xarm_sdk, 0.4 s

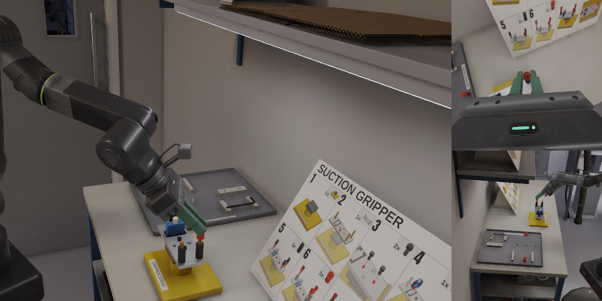R 324 -542 161, 49 -45 -75, -67 -74 0, 16. Base. Camera -212 -1095 644, 68 63 -38, 69 -72 6
arm.set_servo_cartesian([324.4, -542.3, 160.6, -180.0, -41.6, -42.1])
arm.set_gripper_position(121)
base.move(0.0, 0.0, 0.0)

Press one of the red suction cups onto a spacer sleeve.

arm.set_servo_cartesian([324.2, -542.2, 157.2, -180.0, -41.7, -42.1])
arm.set_gripper_position(108)
base.move(-0.1, -0.2, 0.0)
